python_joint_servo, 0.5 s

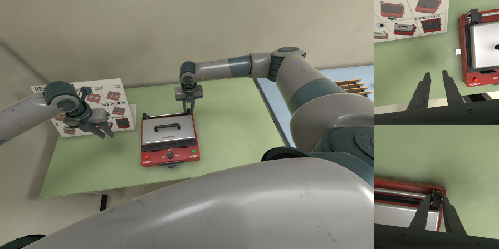R joints 67 37 -92 103 -111 79 -100, 556 -177 110, 0 -1 -100, -19 -98 1, 29. L joints 63 49 -78 122 70 -92 61, 489 230 195, 0 -1 -100, -19 -98 0, 29. Torso joints 931. Base. Camera 119 -20 778, 46 -16 -87, -32 -95 0
right.servo_j([1.177, 0.643, -1.608, 1.798, -1.946, 1.386, -1.750])
right.gripper.move(0.029)
left.servo_j([1.098, 0.850, -1.354, 2.137, 1.229, -1.605, 1.058])
left.gripper.move(0.029)
torso.move(0.931)
base.move(0.000, 0.000, 0.000)

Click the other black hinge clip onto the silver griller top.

right.servo_j([1.217, 0.697, -1.590, 1.899, -1.911, 1.433, -1.718])
left.servo_j([1.097, 0.849, -1.354, 2.139, 1.229, -1.605, 1.060])
